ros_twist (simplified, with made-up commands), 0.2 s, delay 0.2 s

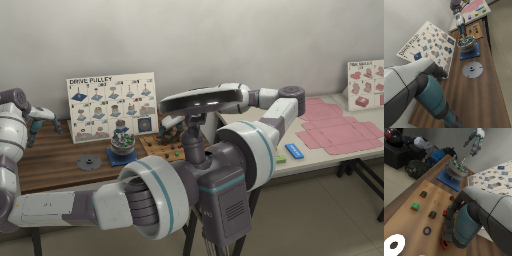R 635 -335 21, 1 2 -100, 35 94 2, 0, tips 24 42 133, 27 71 136, 9 53 89. L 784 217 152, 0 0 -100, -23 97 0, 119, tips 22 14 152, 30 -129 154, 5 -130 155. Camera -622 759 1326, 58 -57 -59, -62 -77 13

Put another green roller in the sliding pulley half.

right_twist: {linear: {x: 0.003, y: 0.055, z: 0.134}, angular: {x: -0.01, y: -0.03, z: 0.05}}
right_gripper: {position: 0.000}
right_thumb: {thumb_x: 0.000, thumb_y: 0.000, thumb_z: 0.000}
right_index: {index_x: 0.000, index_y: 0.000, index_z: 0.000}
right_middle: {middle_x: 0.000, middle_y: 0.001, middle_z: -0.006}
left_twist: {linear: {x: 0.000, y: 0.000, z: 0.000}, angular: {x: 0.00, y: 0.00, z: 0.00}}
left_gripper: {position: 0.119}
left_thumb: {thumb_x: 0.000, thumb_y: 0.000, thumb_z: 0.000}
left_index: {index_x: 0.000, index_y: 0.000, index_z: 0.000}
left_middle: {middle_x: 0.000, middle_y: 0.000, middle_z: 0.000}
